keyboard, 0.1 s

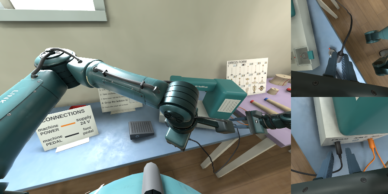R 522 479 359, -43 75 50, 14 -49 86, 28. L 133 311 178, 34 92 19, -52 35 -78, 13. Base. Head 3 38. Camera 529, 0 61 79, 100 0 0

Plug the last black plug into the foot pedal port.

R> d10 r12 s4 k1 e1 L> a16 f16 w5 i1 e5 j3 x12
